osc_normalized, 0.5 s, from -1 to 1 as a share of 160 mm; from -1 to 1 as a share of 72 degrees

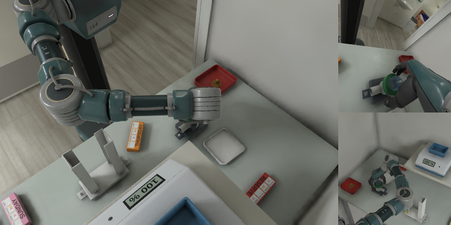R 550 -20 77, 0 1 -100, -64 77 1, 71, tips 15 4 125, 23 89 126, 6 90 126, -10 40 66, -21 39 59. Camera 800 -410 738, -38 43 -82, 75 66 -1

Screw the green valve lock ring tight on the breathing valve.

[0.002, 0.003, 0.000, 0.001, 0.002, -0.068, -0.07, 0.001, 0.069, 0.000, 0.000, -0.067, 0.000, 0.000, -0.076, 0.000, 0.000, 0.000, 0.000, 0.000, 0.000, 0.000]
